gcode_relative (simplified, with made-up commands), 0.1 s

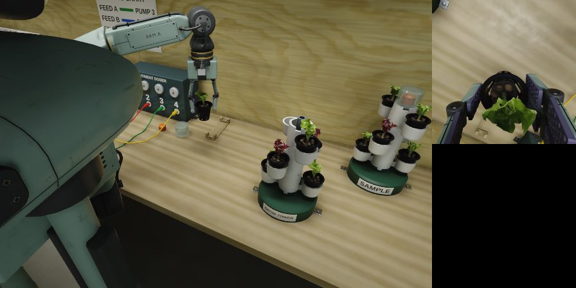R 677 -60 223, 0 0 -100, -35 94 0, 55. Base. Camera -35 -355 606, 77 28 -57, 33 -94 -1

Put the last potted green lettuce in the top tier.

G91 G1 X-3.8 Y-22.2 Z7.7 A0.0 B0.0 C0.0 S52.4
